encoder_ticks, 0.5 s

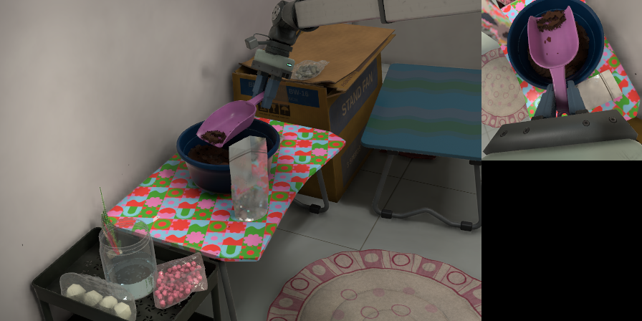R joints 51 70 317 323 27 -82 62, 783 -744 428, 25 41 -88, 87 -49 2, 25. Camera 433 659 1120, 24 -82 -51, -97 -25 -6
2627,2850,317,323,2358,1117,2751,25

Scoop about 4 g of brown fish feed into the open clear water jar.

2642,2831,321,327,2462,1072,2740,1
